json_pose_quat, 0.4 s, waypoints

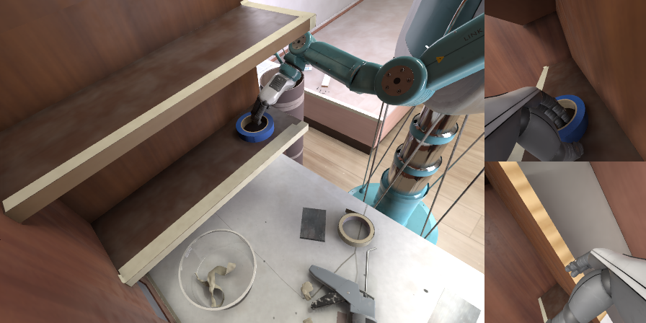R 440 -126 902, 10 95 -28, 100 -9 3, 96, tips 15 -12 123, 21 106 124, 4 106 125. L 547 22 265, 37 -9 -92, -52 -84 -13, 35, tips 16 -22 124, 21 -74 125, 5 -71 125. Camera 502 651 777, 14 -65 -75, -99 -3 -16
{"right": {"position": [0.440, -0.126, 0.902], "rotation": [0.393, -0.585, -0.548, -0.451], "gripper": 0.096, "thumb": [0.015, -0.012, 0.123], "index": [0.021, 0.106, 0.124], "middle": [0.004, 0.106, 0.125]}, "left": {"position": [0.547, 0.022, 0.265], "rotation": [0.012, -0.940, 0.280, -0.194], "gripper": 0.035, "thumb": [0.016, -0.022, 0.124], "index": [0.021, -0.074, 0.125], "middle": [0.005, -0.071, 0.125]}}

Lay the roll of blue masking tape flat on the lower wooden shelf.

{"right": {"position": [0.440, -0.127, 0.902]}, "left": {"position": [0.547, 0.022, 0.274], "gripper": 0.039, "thumb": [0.014, -0.019, 0.124], "index": [0.021, -0.073, 0.125], "middle": [0.004, -0.073, 0.125]}}
